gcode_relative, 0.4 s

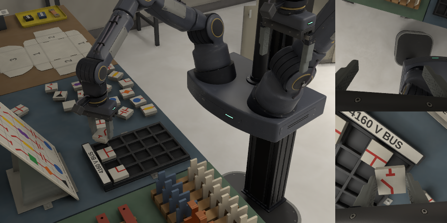R 595 -85 79, 0 0 -100, 51 -86 0, 47. L 282 321 395, 0 0 -100, 0 -100 0, 110. Base. Camera 1010 849 850, -48 -66 -57, -80 60 -4

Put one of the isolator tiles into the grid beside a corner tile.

T1 G91 G1 X-12.0 Y99.7 Z-4.9 A-0.2 B0.0 C-26.7 S36.9
T2 G91 G1 X0.0 Y0.9 Z-0.2
